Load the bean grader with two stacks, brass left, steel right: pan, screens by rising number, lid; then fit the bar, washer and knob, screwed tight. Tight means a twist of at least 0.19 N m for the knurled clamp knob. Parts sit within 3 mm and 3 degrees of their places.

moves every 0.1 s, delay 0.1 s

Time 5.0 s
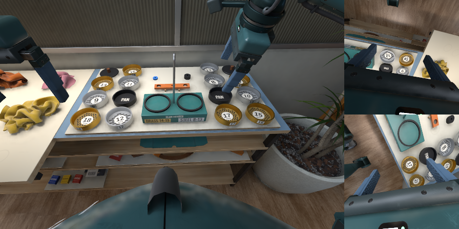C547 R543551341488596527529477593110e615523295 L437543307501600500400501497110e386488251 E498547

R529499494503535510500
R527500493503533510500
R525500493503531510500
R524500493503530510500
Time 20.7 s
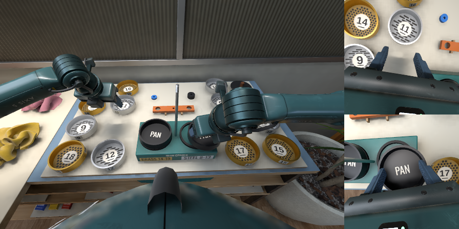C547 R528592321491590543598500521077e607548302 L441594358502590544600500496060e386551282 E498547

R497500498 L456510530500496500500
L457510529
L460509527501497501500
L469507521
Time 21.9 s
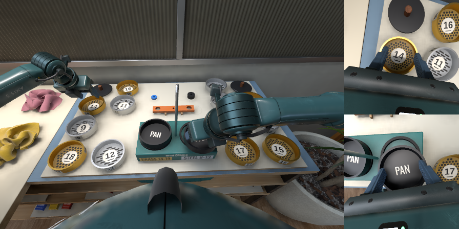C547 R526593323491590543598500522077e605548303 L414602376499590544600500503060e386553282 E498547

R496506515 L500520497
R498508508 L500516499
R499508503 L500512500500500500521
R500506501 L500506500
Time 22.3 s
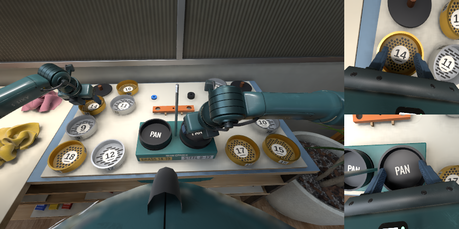C547 R524596328491590543597499522077e605550303 L414609374499590544600500503060e386556281 E498547

R500503500 L500503500
hold
hold
R500500500500500500490
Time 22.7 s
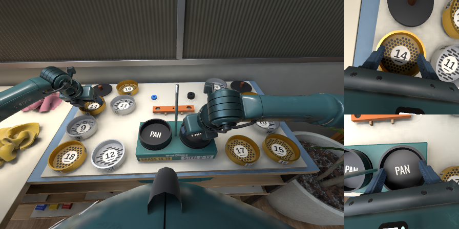C547 R524597329491590543597500522077e605550303 L414610375499590544600500503077e386556281 E498547

R500500500500500500490
R500500500500500500490
R500500500500500500494
hold
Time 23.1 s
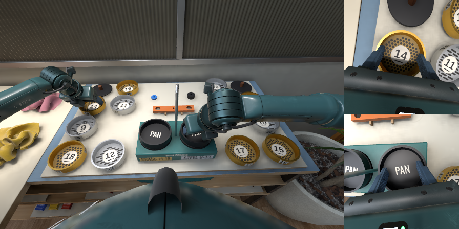C547 R524597329491590543597500522060e605550303 L414610375499590544600500503077e386556281 E498547

hold
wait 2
R500492500 L500492499
R501483501 L502482499
R506479504500501500500 L512470497501501500500
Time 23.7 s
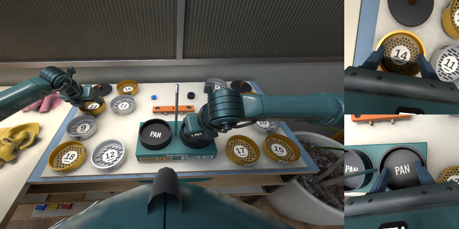C547 R524595329490590543597500522060e605549303 L414608374499590543600500503077e386555281 E498547

R513480510500502500500 L524465492501502500500
R524486521500503500500 L536469485500503500500e499488503
R532493531500503500500 L543476480500503500500
R535501538500504500500 L545482475500503500500
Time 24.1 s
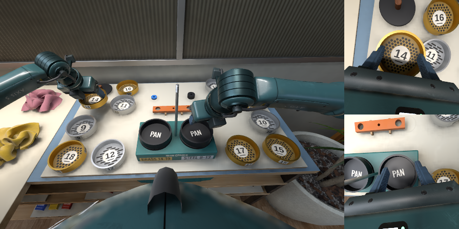C547 R532588335492590543598500519060e612545299 L426595370500590544600500500077e386550283 E498547

R533505542500505500500 L545485471500503500500
R530509544500505500500e508497493 L543488467500503500500
R528511545500505500500 L541489465500504500500
R527513545500505500500 L540491463499504499500
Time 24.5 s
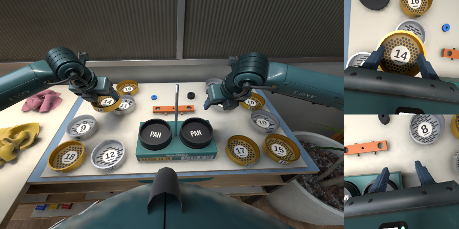C547 R546590354495590543599500512060e616544295 L445589357502590544600501495077e387550285 E498547

R526515544500504500500 L540491462499503499500
R525515543501504500500 L540493463500503500500
R524514540501504500500 L541494463500504500500
R518512531501503500500 L542496464
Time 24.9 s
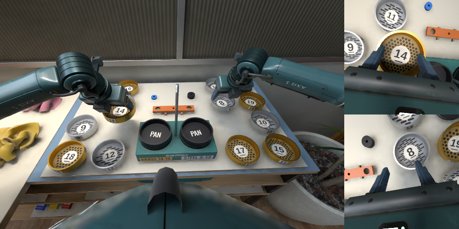C547 R558597373497590543600500506060e613546297 L463585340504590544600500490077e393551291 E498547

R512508521501502500500 L542498464499503500500e527502524
R505504510 L541501465499503499500
R501501503 L538504468500503499500
L530505475
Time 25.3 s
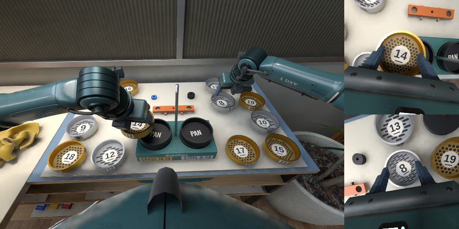C547 R563600380498590544600500503060e611547298 L481585325506590544599500486077e406554300 E498547

L520505482499502500500e520500511
L510503491e509495506
hold
hold
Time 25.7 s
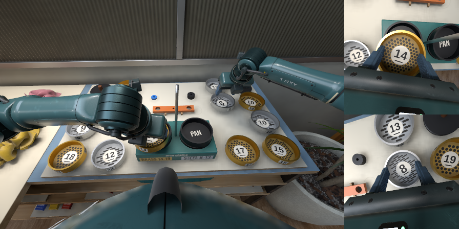C547 R562600380499590544600500503060e611547298 L488587319507590543599500484077e411553304 E498547

L500499500
hold
R500501500 L500500501
R500507500 L502500510
R500514499 L504501518
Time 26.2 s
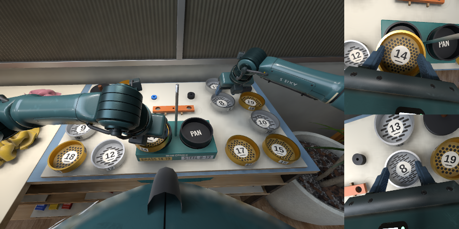C547 R562601380499590544600500503060e611548298 L488587321507590543599500484077e411553304 E498547

R500519499 L504504520
R500520499 L503506516
R500516500 L501508509
R500512500500500500521 L501508503
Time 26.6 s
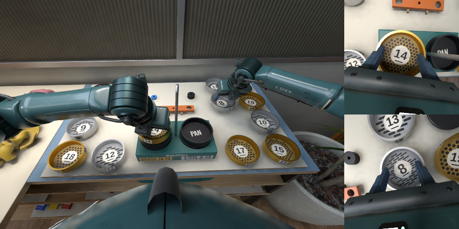C547 R563609380499590544600500503060e611551298 L490590327507590543599500484077e412554304 E498547

R500507500 L500505500
L500502500
hold
hold
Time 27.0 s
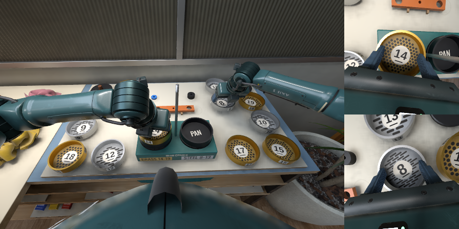C547 R563610380499590544600500503077e610552298 L490591328507590543599500484077e412555303 E498547

L500501500500500500490
L500501500500500500490
L500501500500500500490
L500500500500500500492
hold
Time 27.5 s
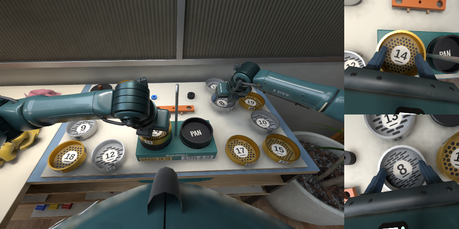C547 R563610380499590544600500503077e610552298 L490591328507590543599500484063e412555303 E498547

hold
hold
hold
R500493499 L500491500
R499485498 L498483500
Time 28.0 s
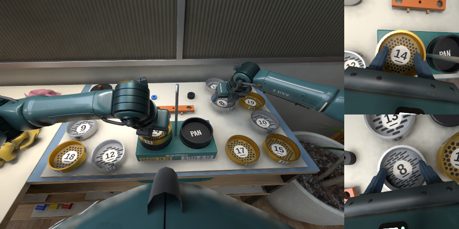C547 R563610379499590544600500503077e611551298 L490590328507590543599500484060e412554304 E498547

R495474491500499500500 L492479501500499500500
R490468482500498500500 L483481503500498500500
R485467474500497499500 L468486506500498500500
R481470468500496499500e507487496 L455493508500497500500
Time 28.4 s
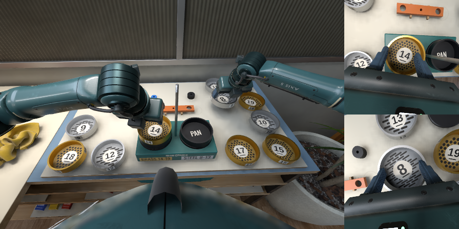C547 R558597373498590544600500506077e613547296 L482582329506590543599500486060e405550301 E498547

R478475463500496500500e506488496 L449501510500496500500
R477478461500496500500e506490496 L448505512500496500500
R476482460500497500500 L448508513500496500500
R475486459499497500500 L448511513500496500500
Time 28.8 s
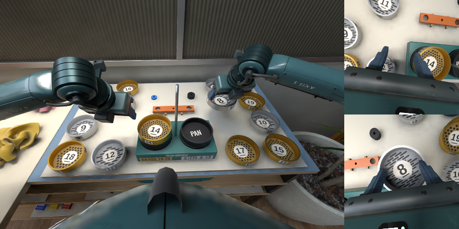C547 R548587356496590544599499511077e616543295 L459583334504590544600499492060e388549286 E498547

R475489458499496500500 L448515513500496500500
R474493457500496500500 L449517512500496500500
R474497457500496500500 L450518512500496500500e481492466
R474500458499496500500 L451519511500496500500
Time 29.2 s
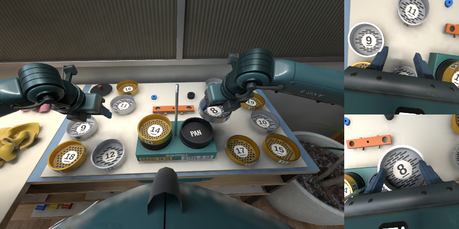C547 R537584338493590544599499517077e614542297 L437591339502590543600499498060e377547269 E498547

R475503459499496500500 L453519511501496500500
R478506462e485503513 L456519510500497500500
R483506471500498501500e487502510 L465514508500497501500
R488504482 L477509505
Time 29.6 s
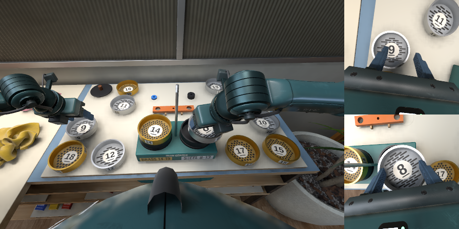C547 R528586322491590543598500521077e608544302 L418599343499590544600499503060e373545260 E498547

R495502491 L489505502
hold
L500500500
hold
R499500501 L500501500
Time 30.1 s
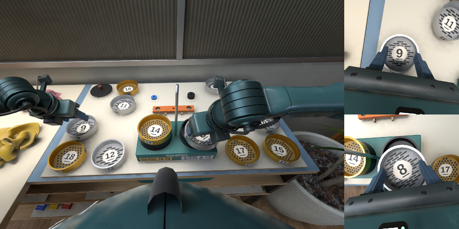C547 R526586320491590543598500522077e606544303 L415600344499590544600500503060e372545258 E498547

R497500510 L500507501
R495501518 L500514501
R494504519 L501518500
R495507516 L501518500500500499500
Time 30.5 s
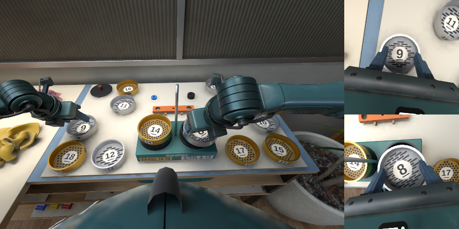C547 R525587325491590543598500522077e605545304 L415604344499590544600500503060e373546259 E498547

R498508509 L500516500
R500508503 L500512500500500500521
R500506500 L500507500
hold
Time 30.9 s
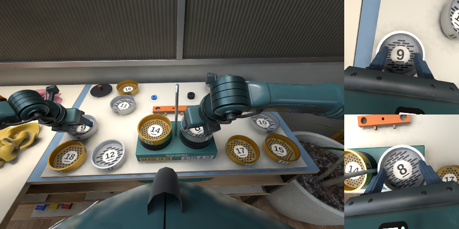C547 R524591329491590543598500522077e604547304 L415610344499590544600500503066e373548259 E498547

hold
R500500500500500500490
R500500500500500500490
R500500500500500500490
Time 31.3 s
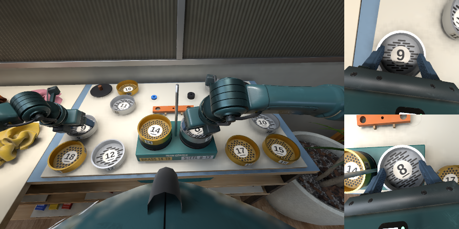C547 R524591329490590543598500522069e604547304 L415610344499590544600500503077e373548259 E498547

R500500499500500500493
hold
R500500500
hold
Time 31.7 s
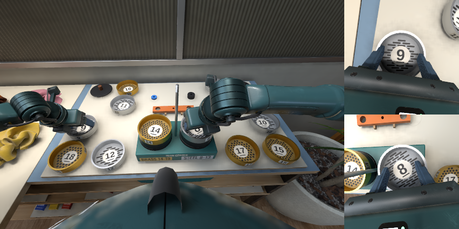C547 R524591328490590543598500522060e604547304 L415610344499590544600500503077e373548259 E498547

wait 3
R500492500 L500492499
R501483500 L502482499
R507480499500501499500 L511470497500499500500
R516481499499504499500 L521465493500498500500
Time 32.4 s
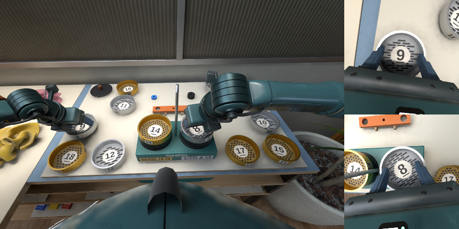C547 R525586328491590543598500522060e605544304 L416605344499590544600500503077e373547259 E498547

R531486498499507500500 L532466489500498500500
R545493497499510500500 L539469486500498500500
R553500496499511500500e540494462 L544474483500498500500
R554504495498512500500e538494458 L545478482500498500500e514501530
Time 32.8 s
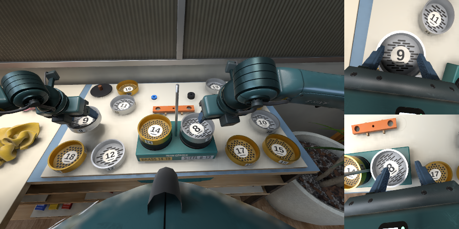C547 R540581327496591542599500510060e618541292 L431591339498590544600499506077e376547267 E498547

R554507495498513499500e534496455 L545480480500498500500e517499534
R553510495499513499500 L545482479500497500500
R552513494499513500500 L545484477500497500500
R552515494498513500500 L545484476500498500500
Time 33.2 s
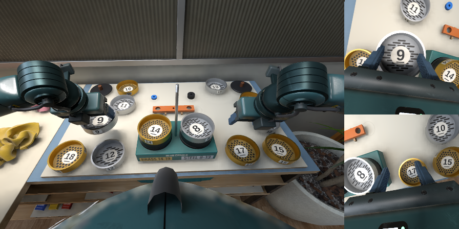C547 R563585325504591540600500491060e632539272 L451582330496590544599500510077e385547283 E498547

R551519494498513500500 L545485475500498499500e536486541
R549521494499512500500 L545486475499498499500e538469540
R547521493499511500500 L545488475499498500500e545461539
R543520493499510500500 L546491476499498500500e551458534
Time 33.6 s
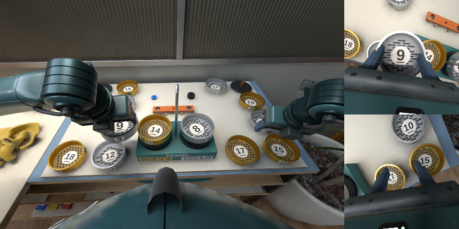C547 R585593322511592537596499473060e638537252 L471576319495590543599499513077e402537301 E498547

R534515495499508500500 L548493478500497500500e556456529
R522509496499505500500 L549495481e560455521
R511504498 L551499486499498500500e561460514
L552503492499498499500e560476509
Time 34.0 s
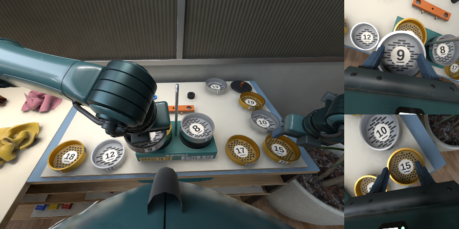C547 R598599320515593534593499463060e638535245 L492573310492590544599500517077e429518311 E498547

L552507500499498499500
R500500500 L551510508500498499500
L547511517500498499500
L540511523
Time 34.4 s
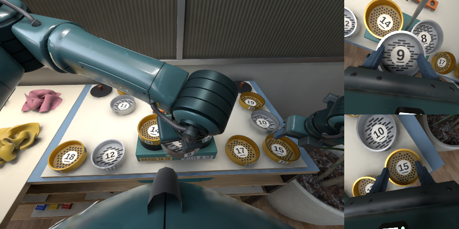C547 R599599320515593534593499463060e638535244 L514577311491590543598500521077e451518312 E498547

L528508524500499499500
L516505520
L507502511
hold
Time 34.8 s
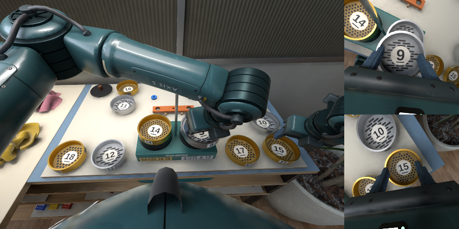C547 R599599320515593534593499463060e638535244 L525580320490590543597500523077e457521312 E498547

hold
L499499501500500500500
R500502500 L499500502
R500508499 L498500510
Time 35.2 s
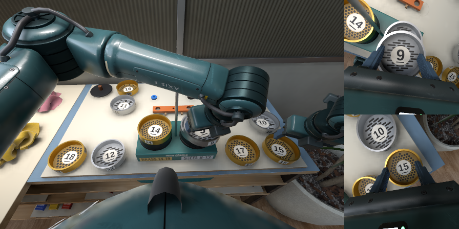C547 R599599320515593534593499463060e638535244 L525580321491590543597500522077e457521312 E498547

R500514498501501501500 L497501519
R500519499 L496504521
R500520500 L497507517
R500517499 L499508510
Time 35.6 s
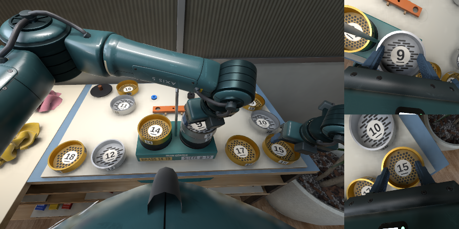C547 R599607319514593535592500462060e638536245 L523582329491590542597500522077e455522313 E498547

R500511499500500500521 L500508503
R500506500 L500506499
R500503500
R500501500 L500500500
